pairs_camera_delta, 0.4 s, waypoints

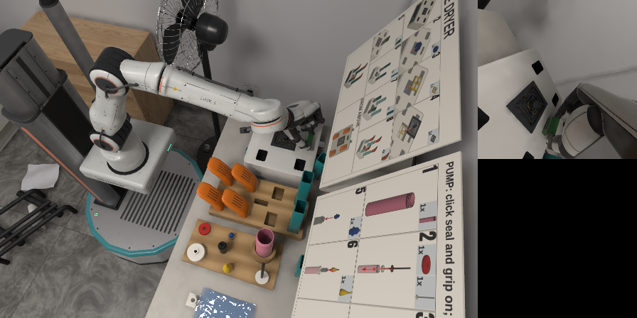R 234 -69 1068, 53 58 61, 32 -81 49, 22, tips 21 36 176, 21 95 178, 10 64 89, -14 60 80, -31 59 73. Base. Camera 979, -4 -50 -87

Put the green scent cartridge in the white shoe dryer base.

position x=+1 y=+5 z=+9 grip=-15 thumb thumb_x=+1 thumb_y=+25 thumb_z=-7 index index_x=+3 index_y=-25 index_z=-7 middle middle_x=+0 middle_y=+0 middle_z=+0 ring ring_x=+0 ring_y=+0 ring_z=+0 little little_x=+1 little_y=+0 little_z=+0 | base forward=+0 left=+0 turn_left=+0.0
